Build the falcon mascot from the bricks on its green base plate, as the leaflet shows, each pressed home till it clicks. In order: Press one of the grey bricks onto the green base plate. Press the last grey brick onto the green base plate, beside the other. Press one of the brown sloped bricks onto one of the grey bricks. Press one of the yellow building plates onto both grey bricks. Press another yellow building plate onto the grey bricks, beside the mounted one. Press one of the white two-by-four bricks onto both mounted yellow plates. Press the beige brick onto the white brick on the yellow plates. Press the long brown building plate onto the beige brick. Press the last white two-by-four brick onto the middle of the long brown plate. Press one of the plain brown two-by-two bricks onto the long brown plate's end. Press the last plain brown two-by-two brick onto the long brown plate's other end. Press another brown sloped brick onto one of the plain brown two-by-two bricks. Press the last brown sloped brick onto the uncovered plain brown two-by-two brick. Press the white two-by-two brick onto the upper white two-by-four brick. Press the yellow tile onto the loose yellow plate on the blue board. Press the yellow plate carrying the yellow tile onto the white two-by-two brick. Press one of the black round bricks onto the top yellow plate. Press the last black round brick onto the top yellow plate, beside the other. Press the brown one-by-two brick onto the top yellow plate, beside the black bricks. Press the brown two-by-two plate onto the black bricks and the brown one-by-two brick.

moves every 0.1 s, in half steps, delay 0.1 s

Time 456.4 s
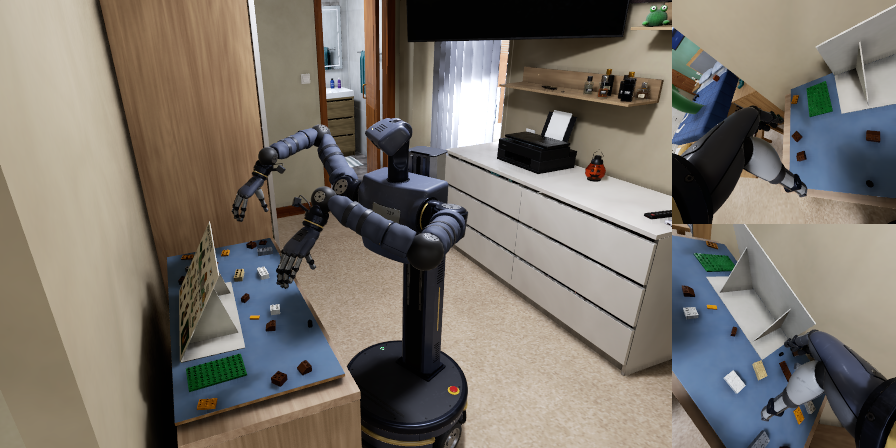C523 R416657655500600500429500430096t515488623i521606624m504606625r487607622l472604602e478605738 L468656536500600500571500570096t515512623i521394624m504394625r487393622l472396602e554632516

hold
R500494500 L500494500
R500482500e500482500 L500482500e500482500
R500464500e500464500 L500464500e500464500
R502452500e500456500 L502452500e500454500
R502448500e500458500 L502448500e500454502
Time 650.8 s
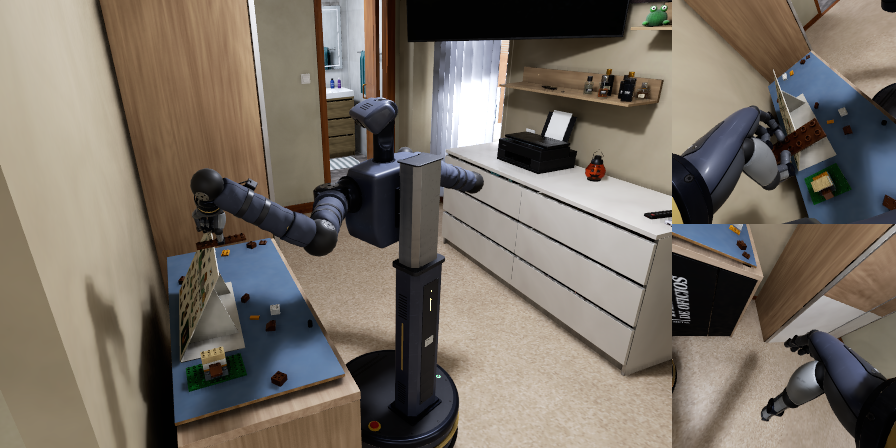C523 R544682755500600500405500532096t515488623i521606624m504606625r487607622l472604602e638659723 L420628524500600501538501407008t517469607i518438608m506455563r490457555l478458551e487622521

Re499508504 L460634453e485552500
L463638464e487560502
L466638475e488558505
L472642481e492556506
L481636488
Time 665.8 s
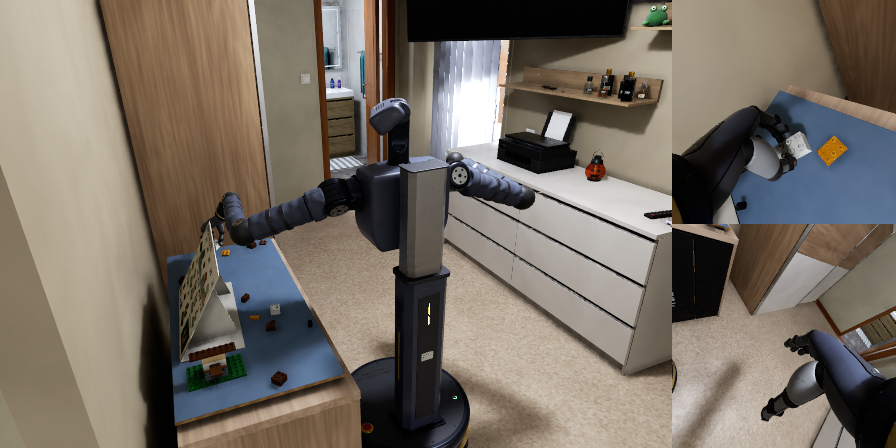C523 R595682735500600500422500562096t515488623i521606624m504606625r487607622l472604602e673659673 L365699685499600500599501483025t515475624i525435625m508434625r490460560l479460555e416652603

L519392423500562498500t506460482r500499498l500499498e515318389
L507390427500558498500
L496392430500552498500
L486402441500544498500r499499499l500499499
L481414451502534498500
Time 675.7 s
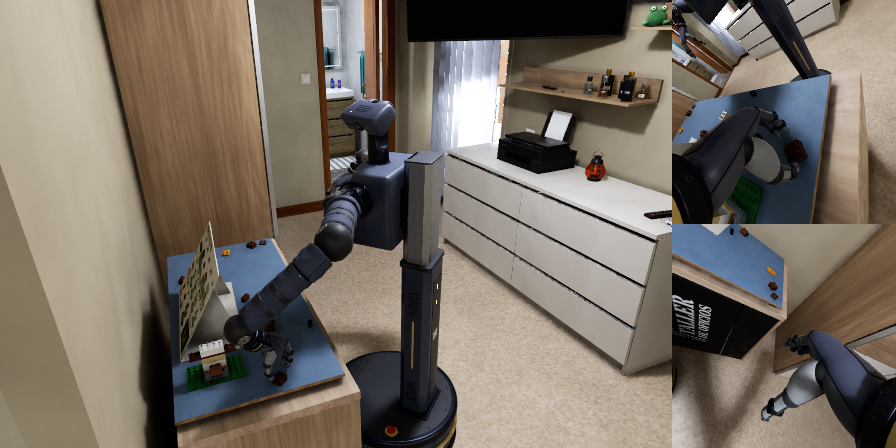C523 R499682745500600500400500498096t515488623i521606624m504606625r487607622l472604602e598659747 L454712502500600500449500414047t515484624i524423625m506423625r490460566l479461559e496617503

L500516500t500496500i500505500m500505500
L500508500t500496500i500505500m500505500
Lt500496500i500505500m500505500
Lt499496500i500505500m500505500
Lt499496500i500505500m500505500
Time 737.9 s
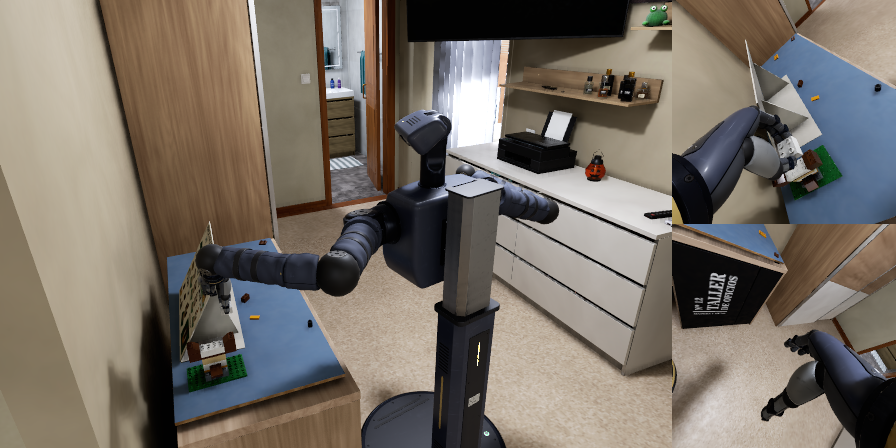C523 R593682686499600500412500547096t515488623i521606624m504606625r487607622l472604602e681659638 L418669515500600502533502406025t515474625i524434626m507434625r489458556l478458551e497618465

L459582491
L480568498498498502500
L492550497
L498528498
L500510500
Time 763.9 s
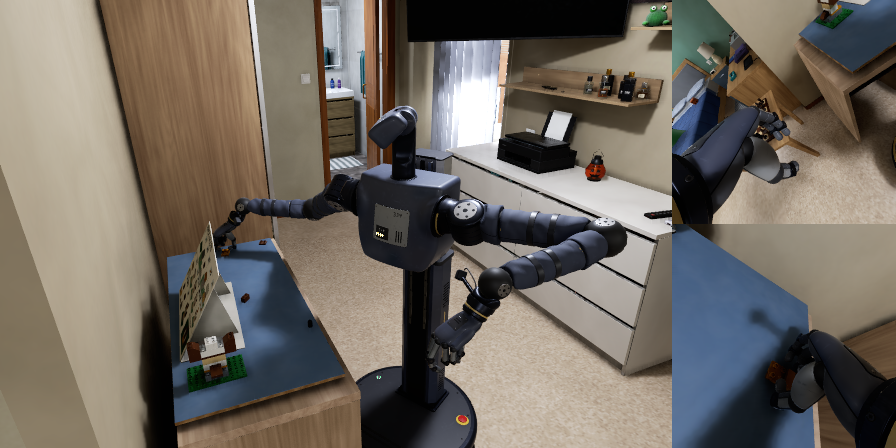C523 R370718698500600500400500490016t517525606i517568608m506544574r490541566l479539560e471668686 L561682471500600500593500536042t515482625i524425625m506424625r490460566l478461560e658621505

R500512500t500499500
R500506500t499500499i500496498m500500499r500500499l500500499
Rt500505498i501493497m500500497r500500497l500500497
Rt500507498i501492497l501500497
Rt500500501i499503502m500500501r500500501l500500501
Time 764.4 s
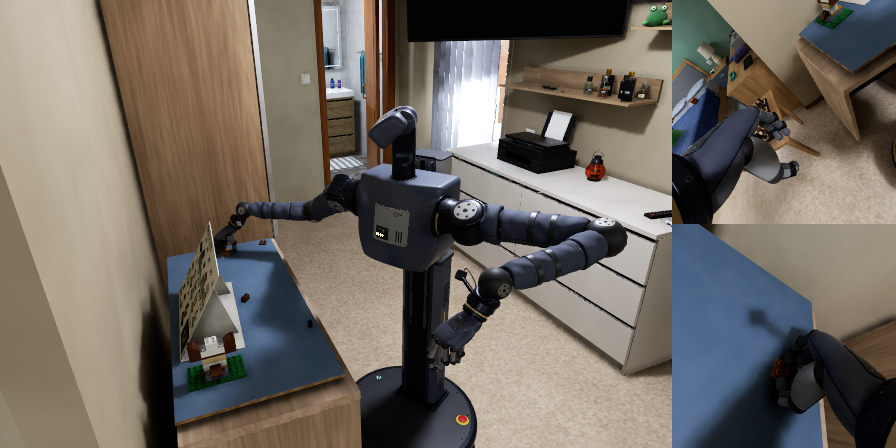C523 R370721698500600500400500490011t517528606i518563606m506544573r490541565l479539559e471669685 L561682471500600500593500536042t515482625i524425625m506424625r490460566l478461560e658621505

Rt500500501i500501501
Rt501505499i501496499m499500500r500500501l500501500
Rt501510496i502490496m500500497r500500497l501500497
Rt501512495i502488495l501500497
R500496500m500500497r500500497l501500497
R500466500t501513494i502488494m500500497r500500497
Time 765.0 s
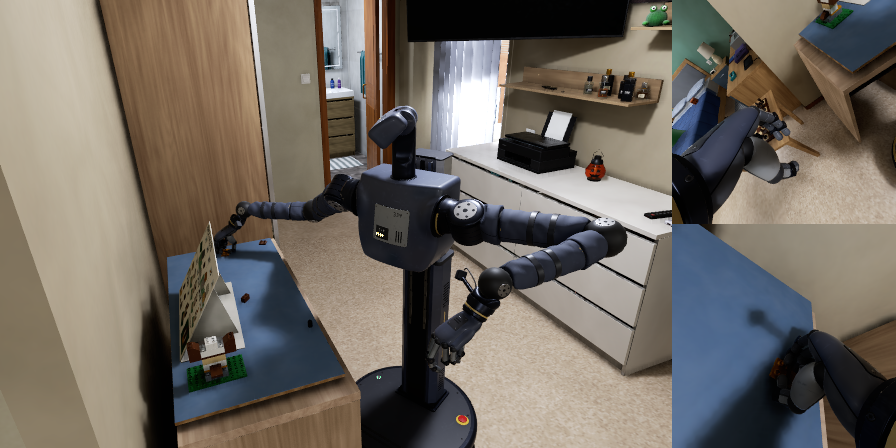C523 R370721698500600500400500490008t517530606i518562607m506543571r490540563l479539556e471669685 L561682471500600500593500536042t515482625i524425625m506424625r490460566l478461560e658621505

R500428498m500500497l500500498
R497390495m500500497r500500497l500500498
R496366491
R491354480500498498500m500500497r500501497l500501498e473460509
R488356468e463462499
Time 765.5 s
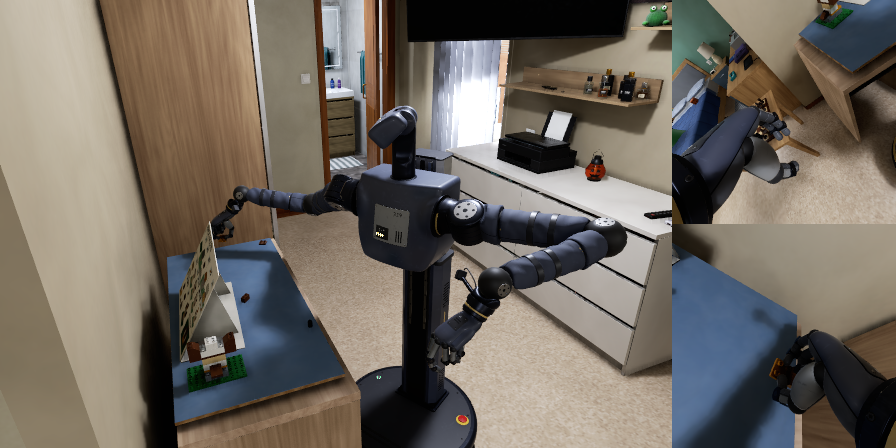C523 R370699697499600500400499490008t517530607i518562608m506544566r491540559l479539553e471662689 L561682471500600500593500536042t515482625i524425625m506424625r490460566l478461560e658621505

R484360452500498500500
R485366438m500501498r499501499l500501499e447464486
R488376418500498498500e443468479
R492388401e448462480
R498406385502498500500r500502499l500501500e454460482
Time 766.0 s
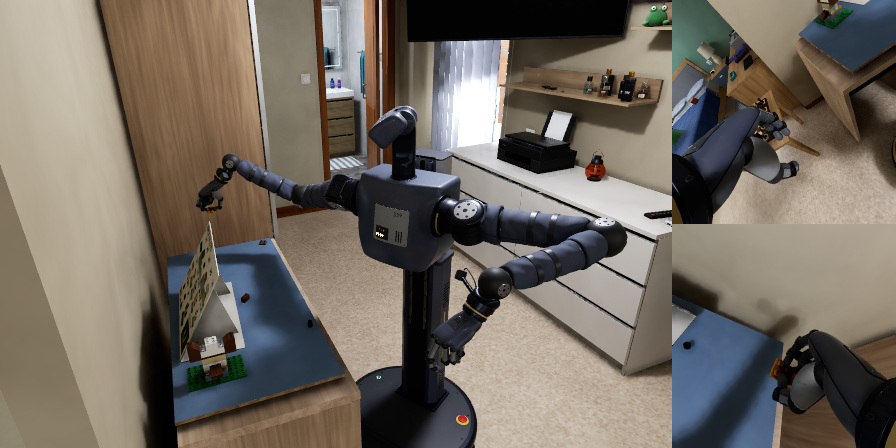C523 R366663683500600500401500489008t517530607i518562608m506544563r490542557l478541551e459653687 L561682471500600500593500536042t515482625i524425625m506424625r490460566l478461560e658621505

R506422375e461462483
R514438367500498500500e465466482
R524452362e467466481
R534468364498498499500e471468482
R540478371
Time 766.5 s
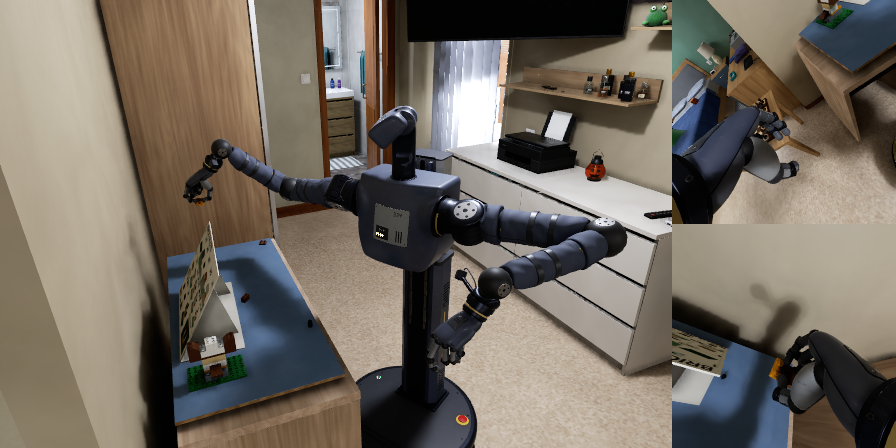C523 R369643649499600501401499487008t517530607i518562608m506545563r490543556l478542551e449643682 L561682471500600500593500536042t515482625i524425625m506424625r490460566l478461560e658621505

R543488390500498498500
R544496413
R540502439
R532506461
R518506481498498500500
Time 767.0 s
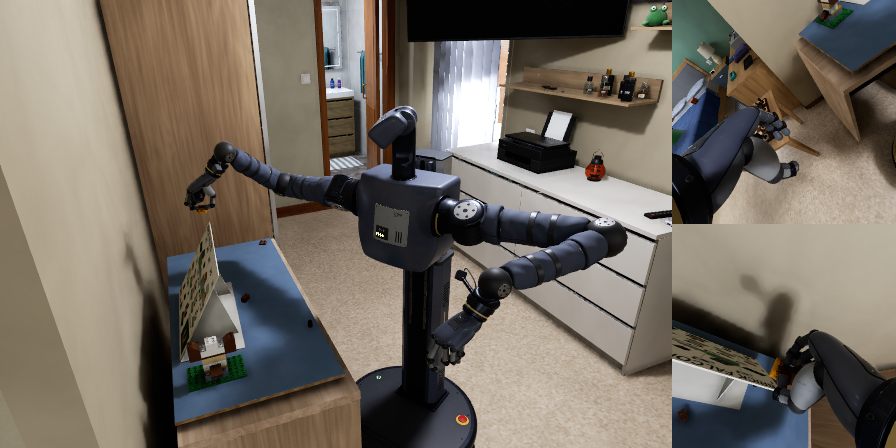C523 R380640621500600501401500486008t517530607i518562608m506545563r490543556l478542551e443638678 L561682471500600500593500536042t515482625i524425625m506424625r490460566l478461560e658621505

hold
hold
hold
hold
B500500501
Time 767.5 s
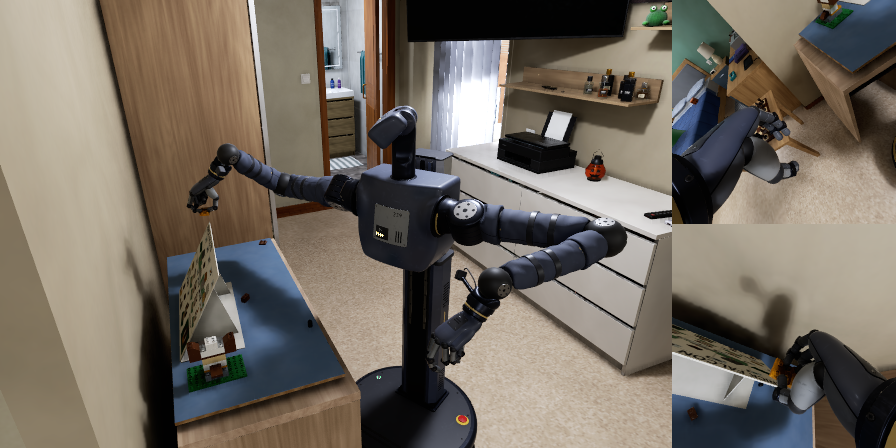C523 R382641619500600500401500486008t517530607i518562608m506545563r490543556l478542551e443638678 L561682471500600500593500536042t515482625i524425625m506424625r490460566l478461560e658621505

B500500511
B500500529
R501500496 L502500500 B500500546
B500500553
R501498496 B500500548
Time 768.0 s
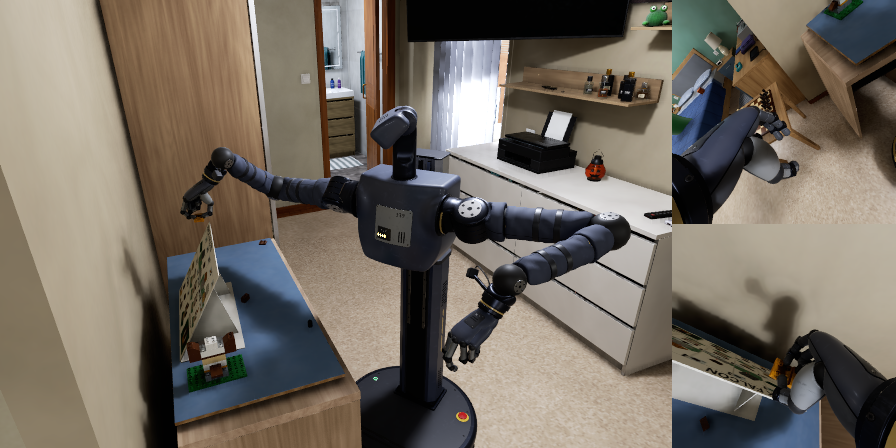C523 R381641602500600500403500476008t517530607i518562608m506545563r490543556l478542551e438638670 L573682472500600500589500545042t515482625i524425625m506424625r490460566l478461560e665621512

B500500535
R498500504 B500500516
R498502506
L498500500
hold
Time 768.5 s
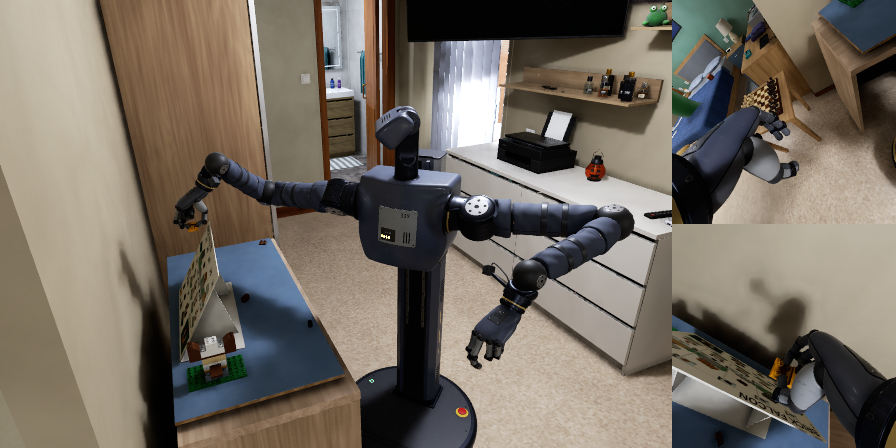C523 R382641587500600500405500468008t517530607i518562608m506545563r490543556l478542551e431638656 L584682474500600500585500553042t515482625i524425625m506424625r490460566l478461560e674621525

hold
R500498500
hold
hold
hold
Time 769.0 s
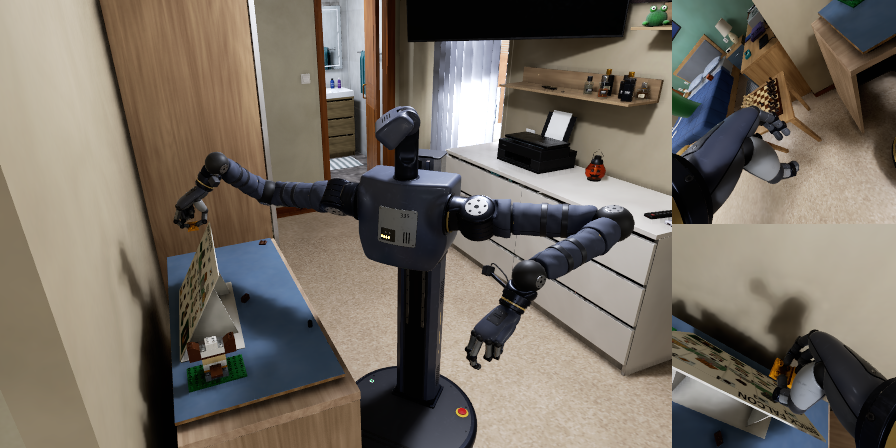C523 R381641588500600500405500468008t517530607i518562608m506545563r490543556l478542551e431638657 L583682474500600500585500553042t515482625i524425625m506424625r490460566l478461560e673621524

hold
R480496469
R460492434
R455494397
R466502370500498500500
R485510357
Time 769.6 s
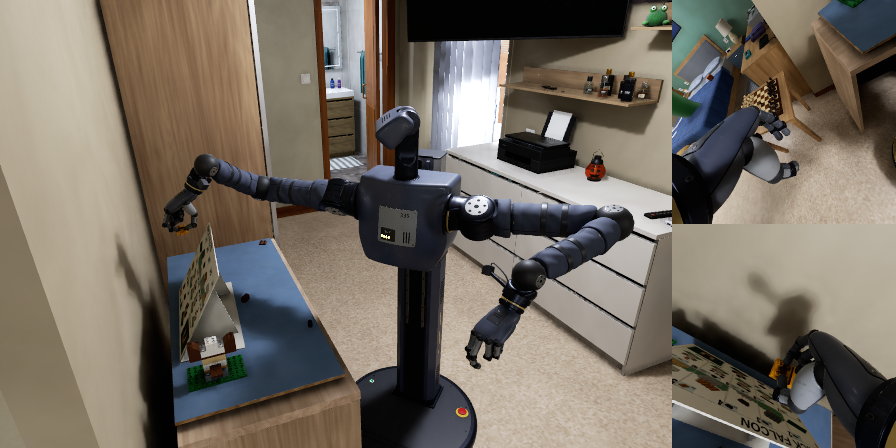C523 R375640575500600500405500468008t517530607i518562608m506545563r490543556l478542551e426629649 L583682474500600500585500553042t515482625i524425625m506424625r490460566l478461560e673621524

R507516353
R529524356e484428407
R548532363498498502500e492432404
R564542374e500440410
R579556387500498500500e506448411
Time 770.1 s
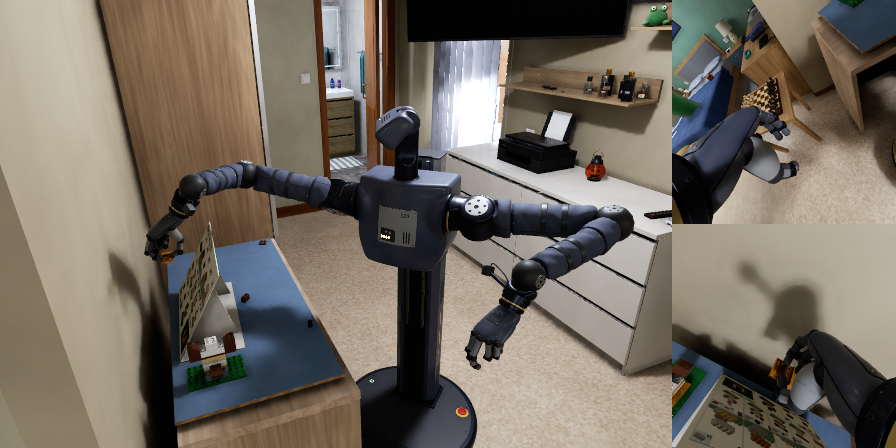C523 R378645537500600500406500466008t517530607i518562608m506545563r490543556l478542551e420609624 L583682474500600500585500553042t515482625i524425625m506424625r490460566l478461560e673621524

R588572406e509460419
R590586426498498500500e511470425
R581602451e512478435
R568608470500498500500
R547604485
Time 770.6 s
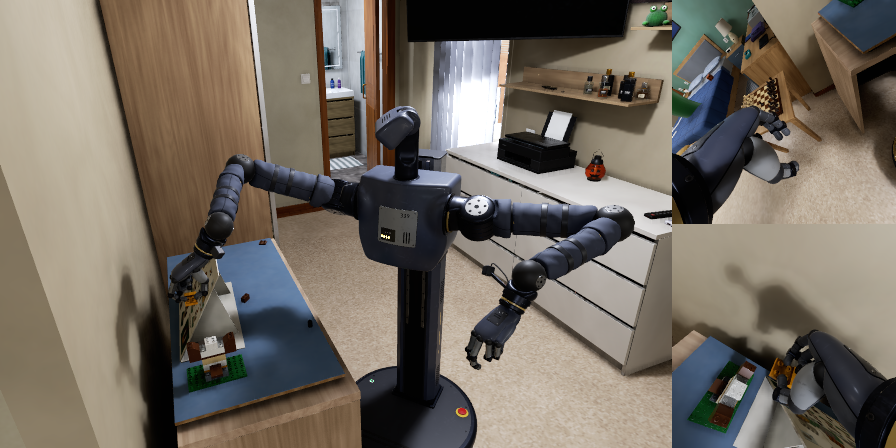C523 R400665514499600500406500465008t517530607i518562608m506545563r490543556l478542551e422598602 L584682474500600500585500553042t515482625i524425625m506424625r490460566l478461560e673621524

R526594494e503510460
R510574499e504506470
R504552500e501510482
R502526500
hold
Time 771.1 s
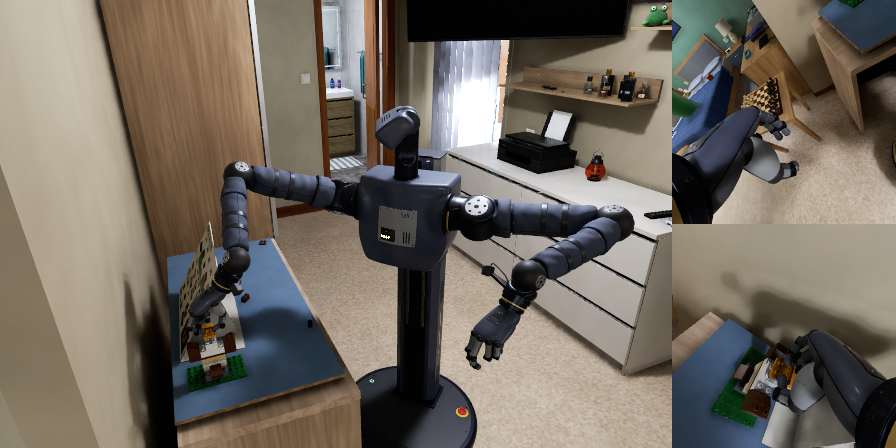C523 R407688512500600500407500464008t517530607i518562608m506545563r490543556l478542551e423601592 L583682474500600500585500553042t515482625i524425625m506424625r490460566l478461560e673621524

hold
hold
R500500500
R500502500
R500506500
R498508500
